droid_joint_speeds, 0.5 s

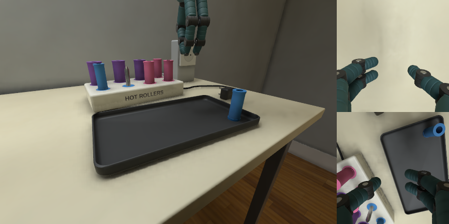R joints 106 88 -64 117 104 -95 -104, 447 -279 944, 0 -1 -100, -94 35 0, 37, tips 0 -27 146, 12 26 147, -12 27 147. L joints 92 82 -43 114 -79 103 57, 454 269 950, 0 -2 -100, 100 0 0, 46, tips 0 32 146, 12 -31 147, -12 -31 147. Torso joints 384. Base. Head -33 24. Camera 173 -50 942, 77 -50 -41, -55 -84 0

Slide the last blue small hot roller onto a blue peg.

[-0.16, 0.56, 0.12, 0.57, 0.18, 0.18, -0.24, 0.71, 0.000, 0.000, 0.000, 0.000, 0.000, 0.000, 0.000, 0.000, 0.000, 0.00, 0.00, 0.00, 0.00, 0.00, 0.00, 0.00, 0.64, 0.000, 0.000, 0.000, 0.000, 0.000, 0.000, 0.000, 0.000, 0.000, 0.000, 0.000, 0.000, 0.000, 0.00, 0.00]
